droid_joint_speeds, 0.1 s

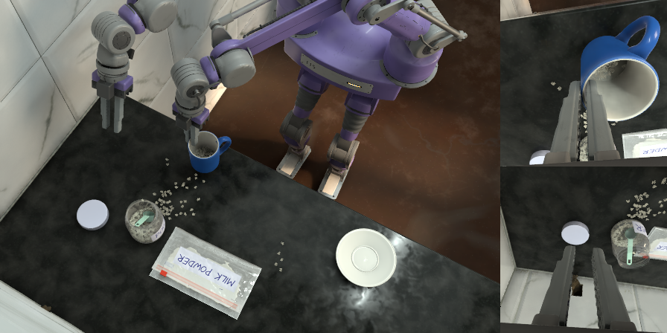R joints 20 26 94 15 63 -31, 634 -354 217, 43 6 -90, -13 99 0, 19. L joints -37 42 101 -6 81 35, 529 -211 105, 11 -1 -99, 5 100 0, 5. Torso joints 329. Camera 1043 224 1346, -38 -20 -90, -49 87 1

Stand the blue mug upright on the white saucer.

[0.00, -0.01, 0.00, 0.00, 0.00, 0.00, 0.76, 0.10, -0.18, 0.02, 0.02, -0.01, -0.10, 1.00, 0.000]
